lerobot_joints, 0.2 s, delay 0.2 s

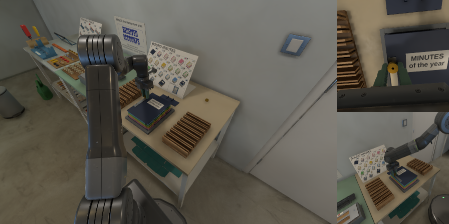R joints 40 55 57 0 68 -136, 509 -463 878, 0 0 -100, -99 -11 0, 22. Torso joints 419. Base. Head -44 45. Camera -110 -59 1462, 50 -49 -71, -70 -72 0
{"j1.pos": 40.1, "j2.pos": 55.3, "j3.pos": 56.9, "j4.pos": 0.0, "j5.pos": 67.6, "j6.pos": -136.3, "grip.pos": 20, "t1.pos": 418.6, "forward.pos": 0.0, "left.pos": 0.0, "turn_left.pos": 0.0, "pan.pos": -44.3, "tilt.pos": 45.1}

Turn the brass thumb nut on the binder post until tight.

{"j1.pos": 40.1, "j2.pos": 55.4, "j3.pos": 56.7, "j4.pos": 0.0, "j5.pos": 67.7, "j6.pos": -82.4, "grip.pos": 0, "t1.pos": 418.6, "forward.pos": 0.0, "left.pos": 0.0, "turn_left.pos": 0.0, "pan.pos": -44.2, "tilt.pos": 45.1}
